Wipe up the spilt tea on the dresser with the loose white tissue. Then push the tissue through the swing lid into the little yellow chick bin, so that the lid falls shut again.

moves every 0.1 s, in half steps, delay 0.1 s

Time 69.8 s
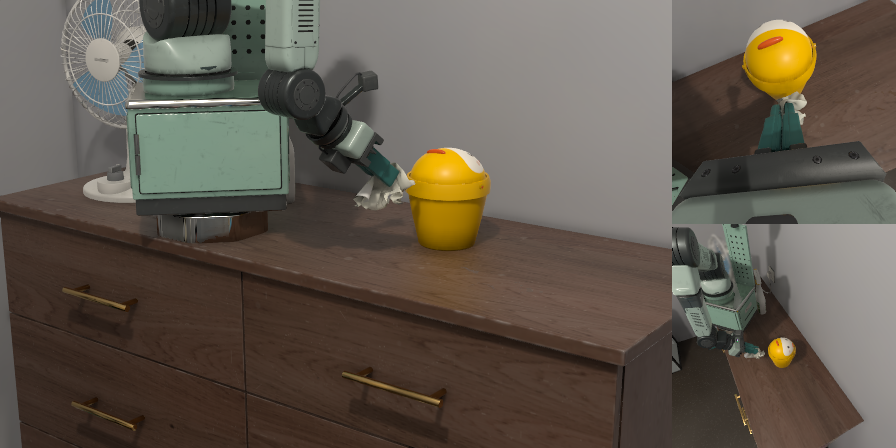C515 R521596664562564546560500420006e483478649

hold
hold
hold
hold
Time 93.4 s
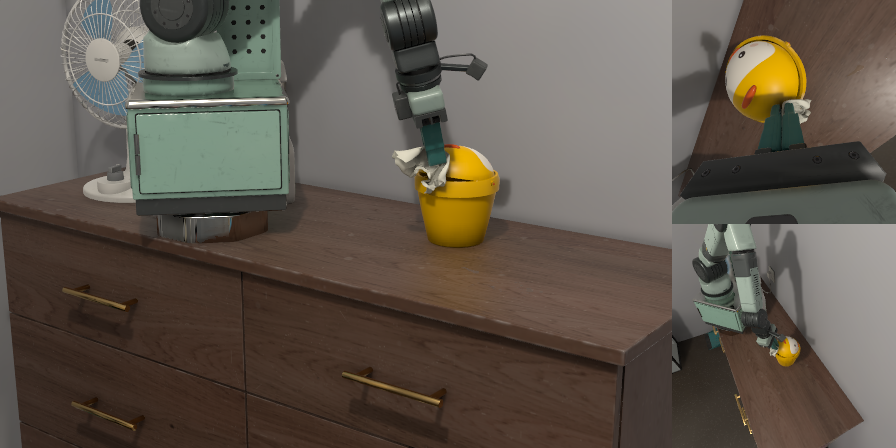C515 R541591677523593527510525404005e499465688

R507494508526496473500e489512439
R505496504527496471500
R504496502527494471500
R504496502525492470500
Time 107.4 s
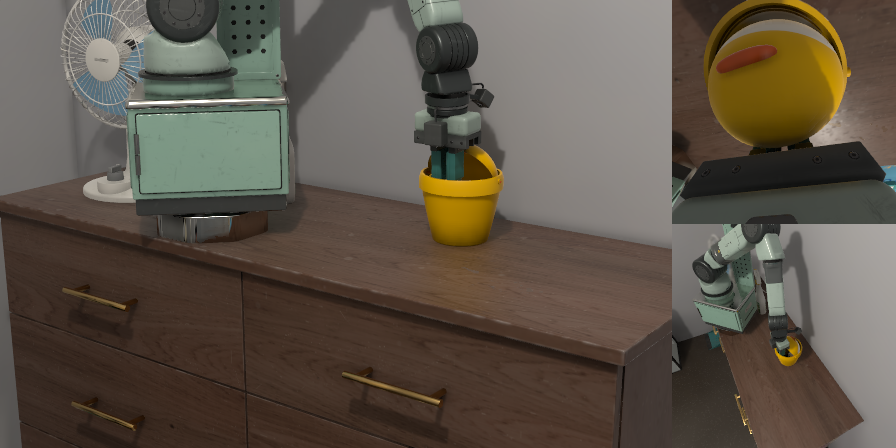C515 R544607679503600504579500439014e514478707

R476500486500514500500
R476500486500514500500
R476500486500514500500
R476500486500514500500
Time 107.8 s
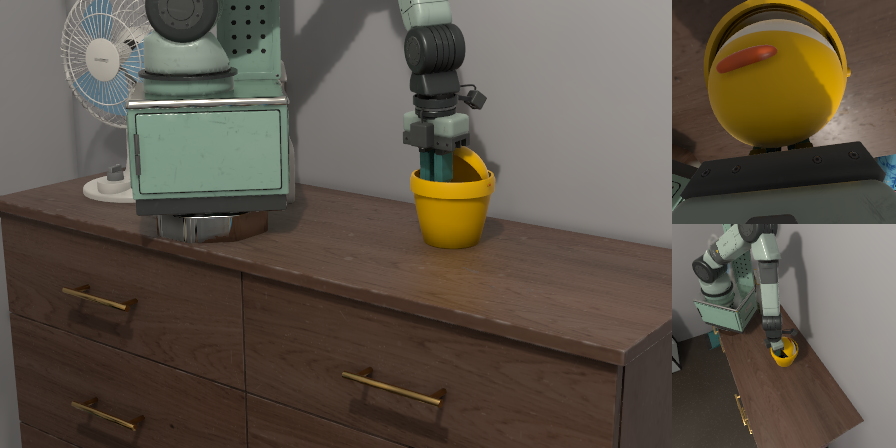C515 R539607676503600504573500431014e512476704

R476500486500512500500
R482500491500510500500
hold
hold
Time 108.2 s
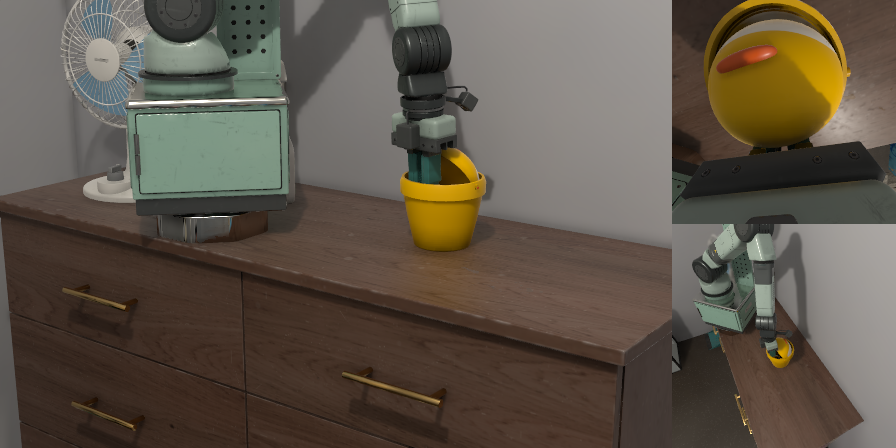C515 R535607674504600504567500426014e511475701

hold
R505488503505498494500
R510472507513496486500
R507454503519498478500e450456441
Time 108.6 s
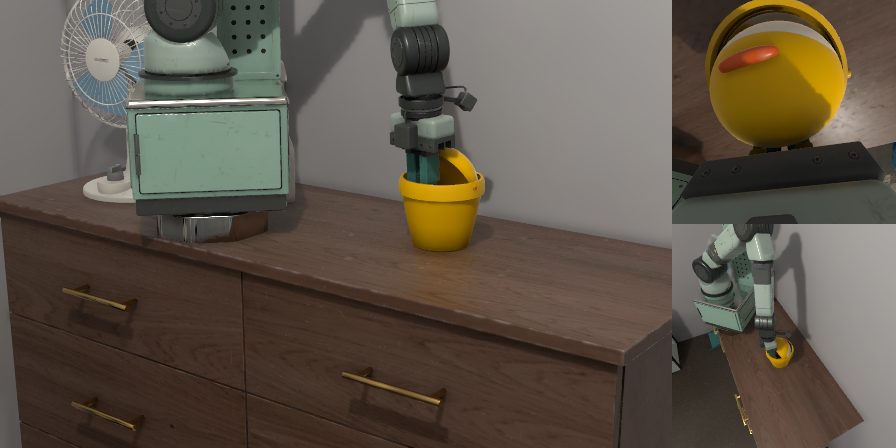C515 R536605674507600506567500426014e509472697

R500442500523498475504
R494434495524500474500
R491432491525500474518
R482428483526500473500
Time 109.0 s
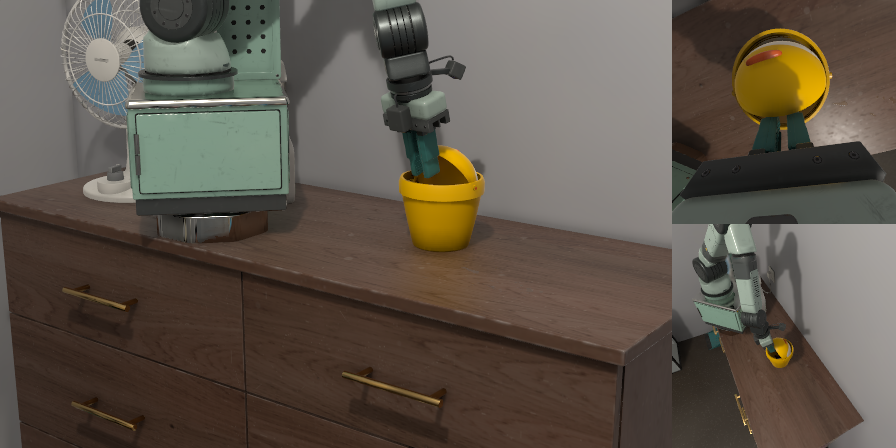C515 R536593674523595521568500427024e495463685

R473428474527500471534
R460428463527500471500
R454434456527500471539
R457444460523500475500
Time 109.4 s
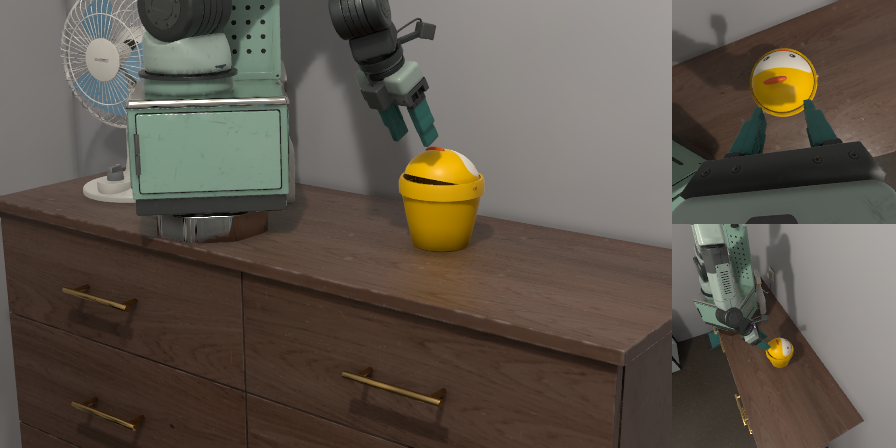C515 R529578668542583538568500427067e481457675

R466460469517500484500
R480478482511498492500
R492492494
hold
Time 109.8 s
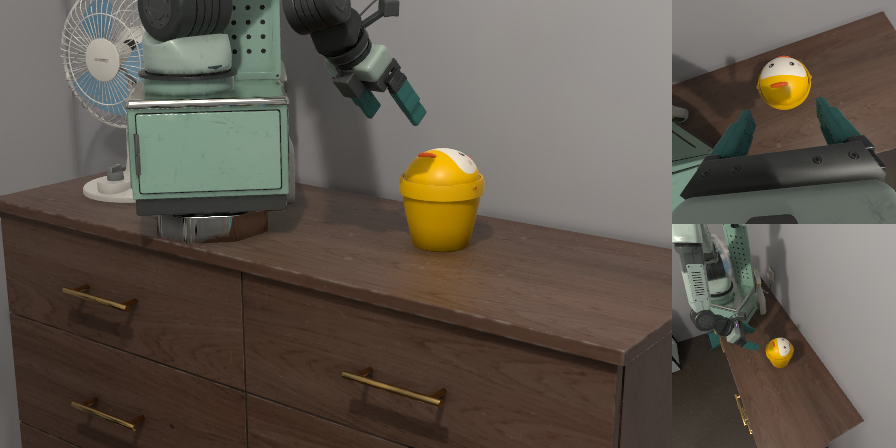C515 R523571662550573546568500427084e477457671

hold
hold
hold
hold
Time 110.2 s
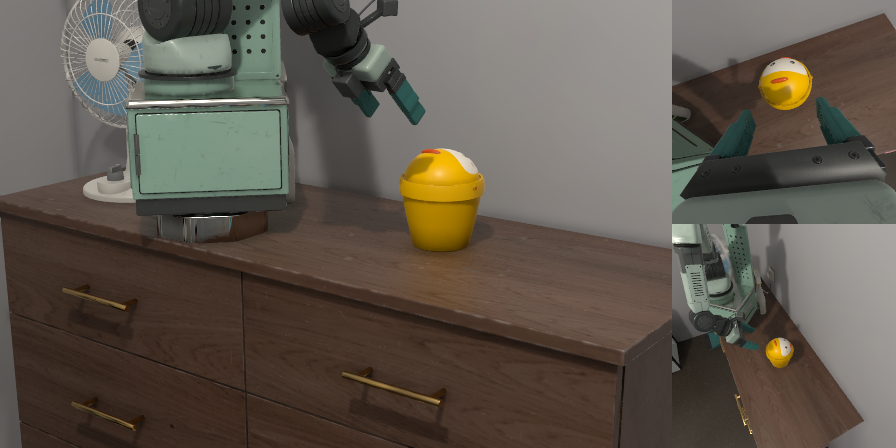C515 R523571662550573547568500427084e477457671

hold
hold
hold
hold
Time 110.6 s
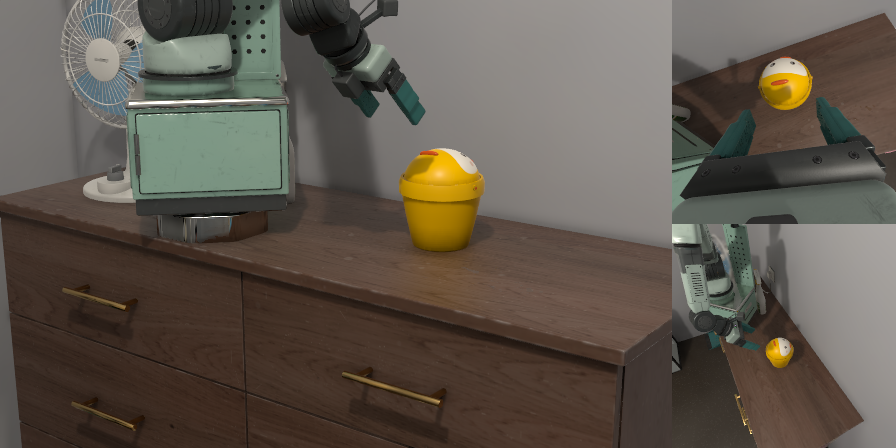C515 R523571662550573547568500427084e477457671

hold
hold
hold
hold
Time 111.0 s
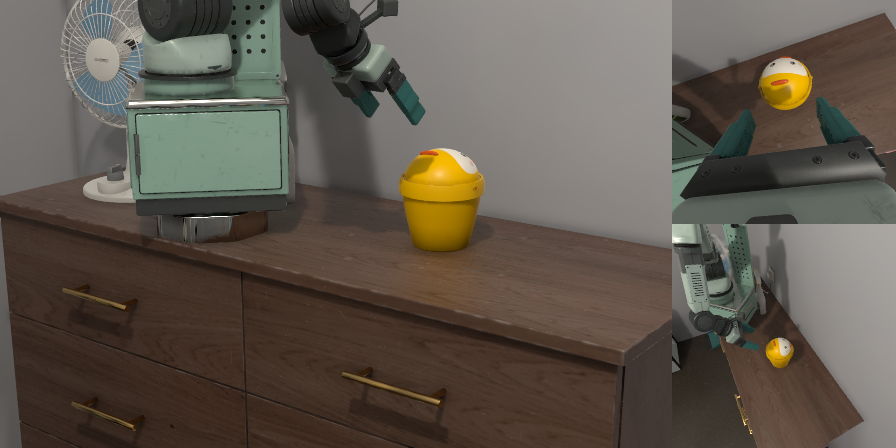C515 R523571662550573547568500427084e477457671

hold
hold
hold
hold
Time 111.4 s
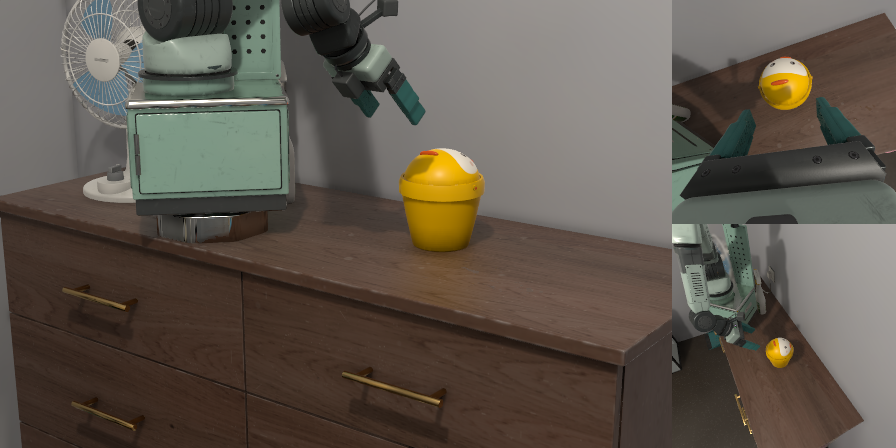C515 R523571662550573547568500427084e477457671

hold
hold
